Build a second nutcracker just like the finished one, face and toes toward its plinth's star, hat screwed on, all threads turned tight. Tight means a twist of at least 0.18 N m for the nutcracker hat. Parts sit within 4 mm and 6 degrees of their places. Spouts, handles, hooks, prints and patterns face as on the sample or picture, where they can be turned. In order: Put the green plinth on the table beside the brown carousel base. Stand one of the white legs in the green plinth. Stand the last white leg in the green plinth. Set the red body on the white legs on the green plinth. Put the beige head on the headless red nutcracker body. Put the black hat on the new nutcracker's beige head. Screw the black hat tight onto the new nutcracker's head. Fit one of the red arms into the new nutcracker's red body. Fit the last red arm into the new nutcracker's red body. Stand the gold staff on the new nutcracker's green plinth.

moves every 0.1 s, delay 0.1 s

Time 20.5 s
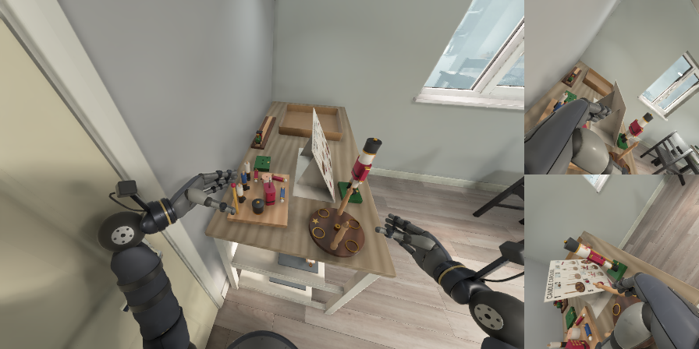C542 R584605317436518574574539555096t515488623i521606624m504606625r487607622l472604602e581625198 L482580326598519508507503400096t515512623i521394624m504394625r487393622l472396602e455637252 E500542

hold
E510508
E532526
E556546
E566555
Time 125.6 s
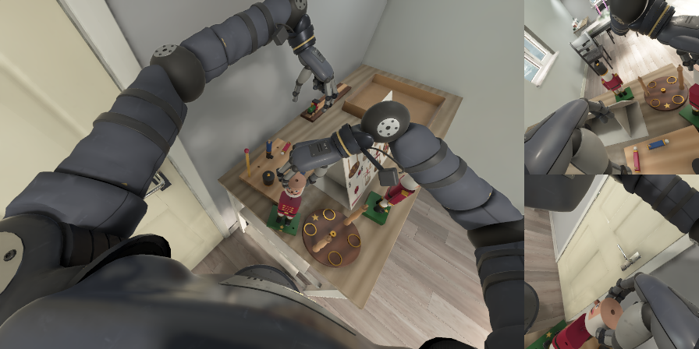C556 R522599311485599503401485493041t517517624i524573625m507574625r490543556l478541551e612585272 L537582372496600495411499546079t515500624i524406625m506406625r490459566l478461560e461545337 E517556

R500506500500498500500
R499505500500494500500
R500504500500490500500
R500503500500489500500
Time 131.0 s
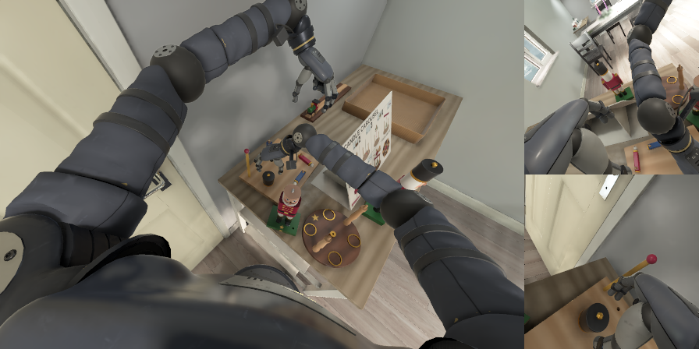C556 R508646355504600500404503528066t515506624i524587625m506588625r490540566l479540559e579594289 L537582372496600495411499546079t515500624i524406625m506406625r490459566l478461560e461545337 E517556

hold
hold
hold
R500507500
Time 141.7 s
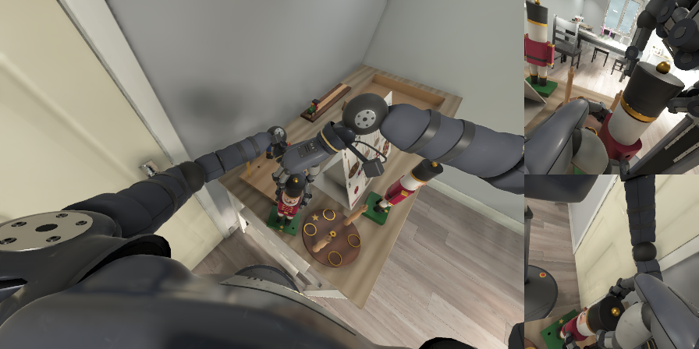C556 R522602312500600500400500494046t515515624i524576626m506576626r490543556l478542551e614557280 L523632314472555422406500534059t516491625i524417625m507417625r489458556l478458551e448606319 E517556

R500500499500532501500t500499500i500501500m500501500e510485489
R500500500500512501500t500498500i500502500m500502500
R500500500500490500500t500497500i500503500m500503500
R500501501499473499500t500496500i500504500m500504500
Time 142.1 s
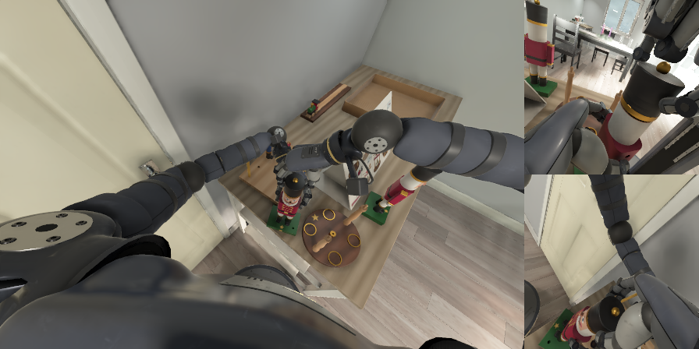C556 R522602312499600501403499525050t515513624i524578626m506578626r490543556l478542551e619552276 L523632314472556422406500534059t516491625i524417625m507417625r489458556l478458551e448605319 E517556

R500500501499464499500i500505500m500505500r500500503l500499504
R500500500500459500500t500499500r500499504l500499503
R500500500500457500500r500498507l501498506
R500500500500455500500r500499504l501499503e472506524
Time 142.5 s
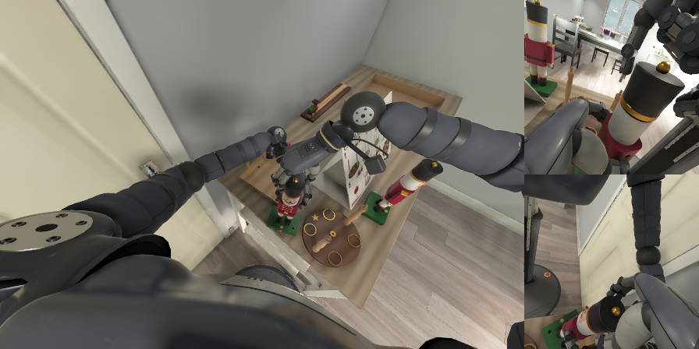C556 R522602312500600500404500471058t515510624i524583626m507583626r490542559l478541554e613557281 L523632314472555422406500534059t516491625i524417625m507417625r489458556l478458551e448606319 E517556

R499499500500455500500r500501503l500500503
R499500500500455500500r500500502l500500502
R500500500500455500500r500500502e464498523
R500500500500455500500
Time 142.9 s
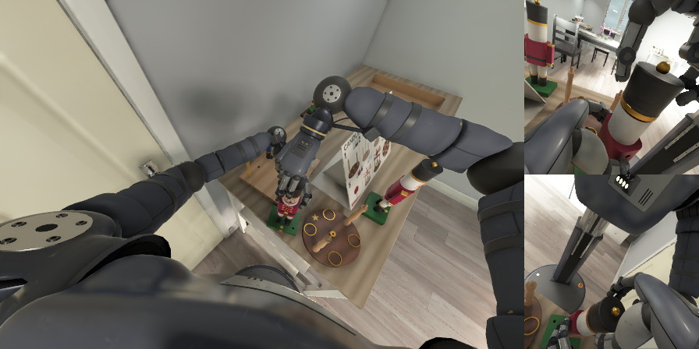C556 R522602312499600500443499418058t515510624i524583626m506583626r490541564l478540558e600559291 L523632314472555422406500534059t516491625i524417625m507417625r489458556l478458551e448605319 E517556

R500499500500457499500t500504500i499496500m500495500r500499502l501499501e468483517
R500500500500465499500t500505500i499495500e474477513
R500499501501475500500m500494500e482477508 Le501501500
R500500500500487500500t500504500i500495500m500494500
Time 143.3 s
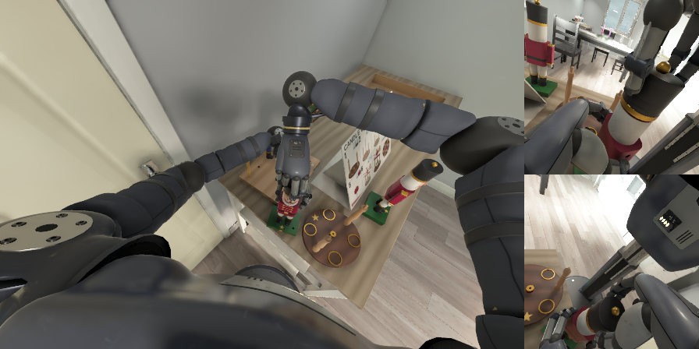C556 R522602312500600499497499400051t515514625i523579626m506579626r490540566l479539559e587553299 L523632314472555422406500534059t516491625i524417625m507417625r489458556l478458551e448605319 E517556

Rt500504500i500495500m500494500
Rt500500499i500499500m500499499
Rt500505499i500499499m500498498r500500499
R500500500501504500500t501510499i500497499m500496498r500500497l500501498
R500500500501521500500t501512499i500495499m500494499l501500497e515500494
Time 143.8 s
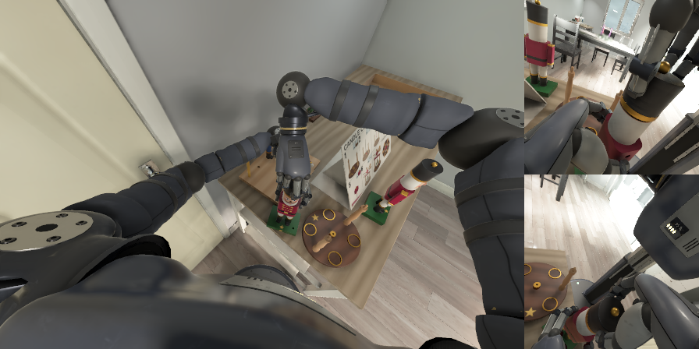C556 R522602312500600499505499400049t515514624i524577626m506577625r490540566l479539559e584550300 L523632314472555422406500534059t516491625i524417625m507417625r489458556l478458551e448606319 E517556

R500500500500540500500r500500497l501500497e531499486
R501500500500550500500t501512499i499494500m500493499r500500497l501500497
R501500500500552500500r500500497e541499477
R501500500500551501500r500500497l500500498
